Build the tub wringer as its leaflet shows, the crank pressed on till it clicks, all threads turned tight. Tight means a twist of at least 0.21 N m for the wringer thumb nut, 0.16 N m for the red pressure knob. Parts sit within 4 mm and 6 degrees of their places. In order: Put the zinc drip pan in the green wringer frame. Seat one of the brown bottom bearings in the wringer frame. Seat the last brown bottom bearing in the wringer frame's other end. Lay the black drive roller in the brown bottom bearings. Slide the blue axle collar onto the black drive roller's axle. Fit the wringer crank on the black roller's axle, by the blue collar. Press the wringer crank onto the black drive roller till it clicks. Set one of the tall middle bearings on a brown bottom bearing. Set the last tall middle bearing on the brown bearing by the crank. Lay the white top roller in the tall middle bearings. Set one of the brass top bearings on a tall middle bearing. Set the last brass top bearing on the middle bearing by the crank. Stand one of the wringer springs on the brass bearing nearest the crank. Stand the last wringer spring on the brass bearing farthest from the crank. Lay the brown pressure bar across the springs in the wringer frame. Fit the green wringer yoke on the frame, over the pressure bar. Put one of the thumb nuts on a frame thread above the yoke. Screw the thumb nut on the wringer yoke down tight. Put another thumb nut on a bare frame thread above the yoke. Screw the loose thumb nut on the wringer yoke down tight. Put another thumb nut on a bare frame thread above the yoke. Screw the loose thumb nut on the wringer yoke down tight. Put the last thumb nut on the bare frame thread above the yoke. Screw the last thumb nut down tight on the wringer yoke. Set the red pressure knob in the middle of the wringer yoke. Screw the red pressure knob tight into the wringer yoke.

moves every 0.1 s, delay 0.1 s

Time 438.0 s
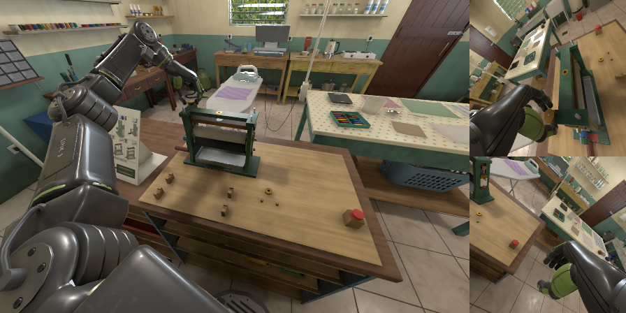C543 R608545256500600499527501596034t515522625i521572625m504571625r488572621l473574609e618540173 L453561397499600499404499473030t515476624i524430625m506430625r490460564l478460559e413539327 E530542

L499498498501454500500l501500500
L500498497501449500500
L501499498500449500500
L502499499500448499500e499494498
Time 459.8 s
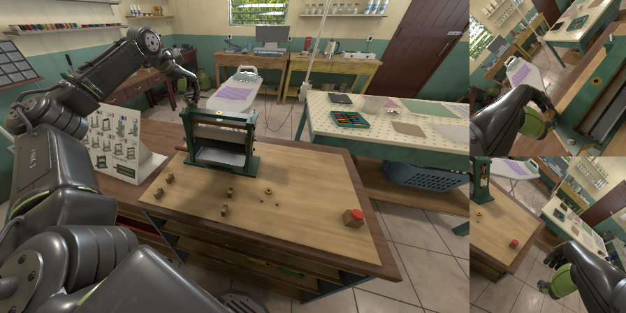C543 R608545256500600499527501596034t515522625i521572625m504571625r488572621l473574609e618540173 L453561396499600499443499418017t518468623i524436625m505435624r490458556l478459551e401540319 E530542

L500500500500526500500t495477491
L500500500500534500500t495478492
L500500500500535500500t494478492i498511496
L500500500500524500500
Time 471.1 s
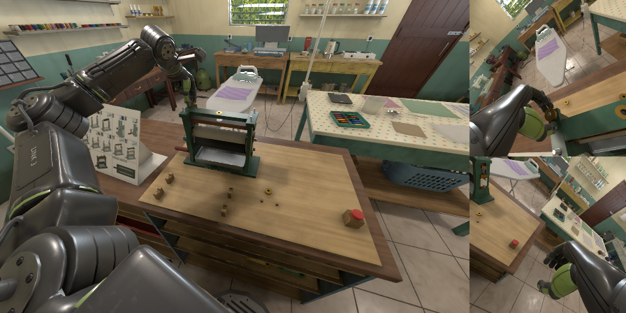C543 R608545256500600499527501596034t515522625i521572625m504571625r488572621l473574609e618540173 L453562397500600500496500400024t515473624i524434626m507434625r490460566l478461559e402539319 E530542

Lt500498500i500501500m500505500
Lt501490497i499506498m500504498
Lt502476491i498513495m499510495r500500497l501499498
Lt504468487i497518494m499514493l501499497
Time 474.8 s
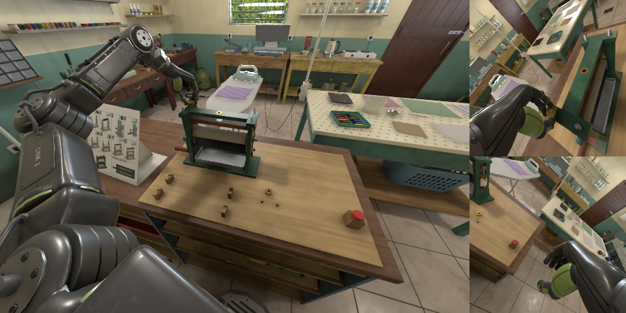C543 R608545255500600499527501596034t515522625i521572625m504571625r488572621l473574609e618540172 L451562397500600499421499438014t515465623i524430627m505442624r490457556l478458551e403540319 E530542

Lt500504500i500495500m500495500
Lt500508501i499495499m501488501r500502504l500501503
Lt500508501i499497499m501486502
Lt500506501i499502499m502486502r500502507l501502506
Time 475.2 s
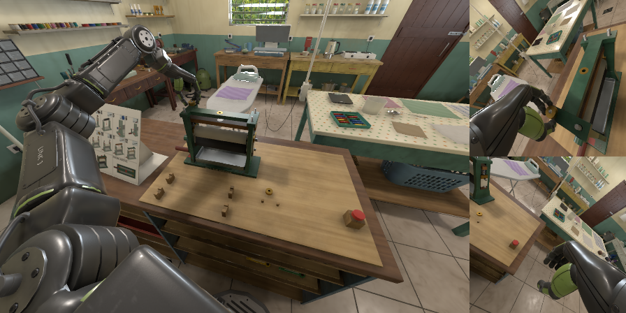C543 R609545256500600499527501596034t515522625i521572625m504571625r488572621l473574609e619540173 L452562397500600499421499439027t515472624i524425626m505435624r490458558l478459552e404540321 E530542

L501498498i500504500m501496501r500500504
Lt500502500m500501500r500500504l500500503
Li500502500m500503500l500500502
Lr500500502l500500502
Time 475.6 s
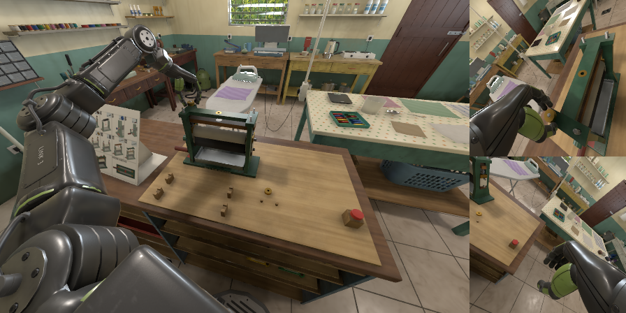C543 R608545256500600499527501596034t515522625i521572625m504571625r488572621l473574609e618540173 L453562397500600498420499439033t515476624i524429626m506428625r490459563l478460557e404540321 E530542

hold
Lr500501501
Rt500498500i500503501m500501501 Lr500501501
Rt500490501i500512502m500508501r500492497l500497500
Rt500478501i501521502m501520502r501474481l503481494
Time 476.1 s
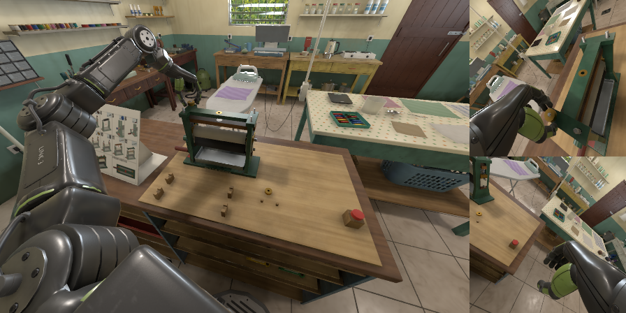C543 R608545256500600499527501596035t515522625i521572626m504571625r488572621l473574609e618540173 L453562397500600498420499439032t515477624i524429626m507429625r490459565l478460559e404540321 E530542

Rt500471499i502528499m502529501r502468460l507467477
Rt500476498i502519498m502526499r502479454l506470460
Rt500486497i501512497r501494467l503487461
Rr500501485l501497478
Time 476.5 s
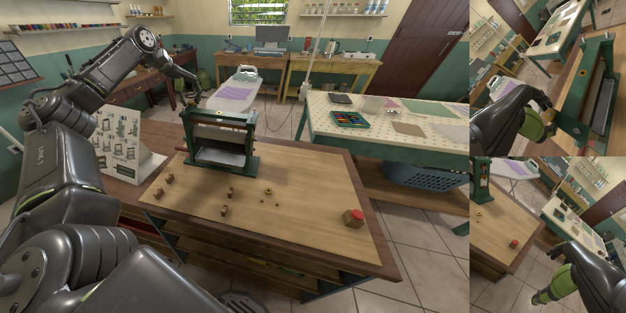C543 R608545256500600499527501596092t515493625i523601626m506600627r490539582l479541585e618540173 L453562397500600498420499439032t515477624i524429626m507429625r490460566l478460559e404540321 E530542

Rr500501496l500500493
Rr500500498l500500498
Rl500500498
hold
Rl500500498
hold
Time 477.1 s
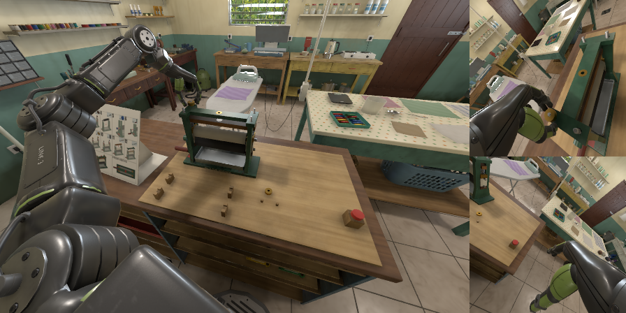C543 R608545256500600499527501596096t515488623i523603625m506606626r490540567l478539561e618540173 L453562397500600498420499439032t515477624i524429626m507429625r490460566l478460559e404540321 E530542

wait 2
L500497499t500502500i500498500m500498500
L500488498t500504500i500496500m500496500
L501478495i500497500
L504475482500499500500
L507478468500498501500
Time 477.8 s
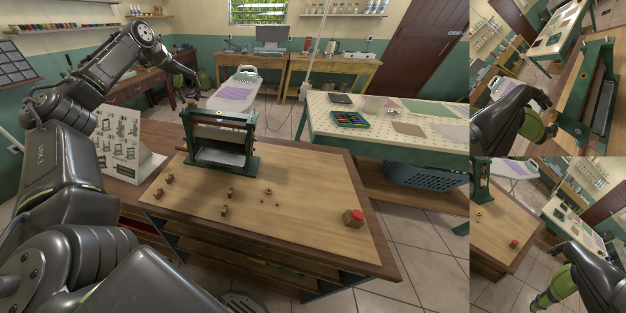C543 R608545256500600499527501596096t515488623i523604625m506606626r490540566l478539560e618540173 L453558396500600499420499439039t514480624i524426626m507426625r490460566l478460559e405538321 E530542

L509485457500497501500
L510490450500497500500
L511492448500497500500
L512493448500497500500
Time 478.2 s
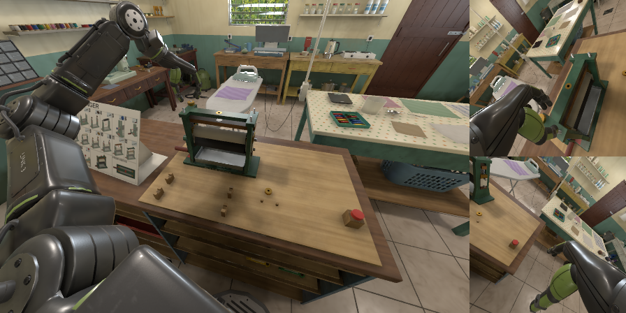C543 R608545256500600499527501596096t515488623i523604625m506606626r490540566l478539560e618540173 L457551380499600499423499436040t514480624i524426626m507425625r490460566l478460559e397540316 E530542

L513493448499497500500
L512493449499497500500
L512493449499497499500
L511494451499497499500e493498491
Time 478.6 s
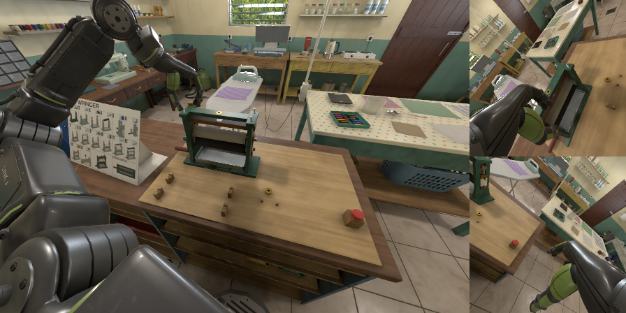C543 R608545256500600499527501596096t515488623i523604625m506606626r490540566l478539560e618540173 L462548358499600500426499433040t514480624i524426626m507425625r490460566l478460559e392543310 E530542

L509494459499497500500
L507495470499498500500
L504498484
hold
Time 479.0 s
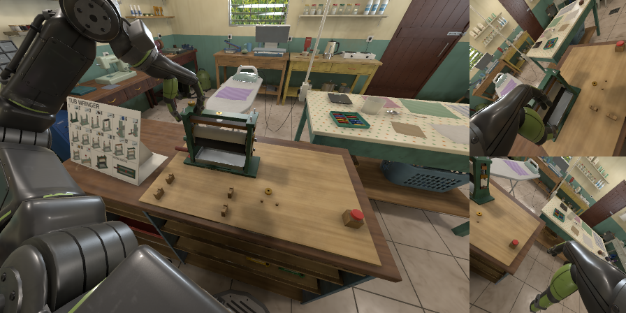C543 R608545256500600499527501596096t515488623i523604625m506606626r490540566l478539560e618540173 L466546341499600500429499430040t514480624i524426626m507425625r490460566l478460559e390542308 E530542

hold
hold
hold
hold
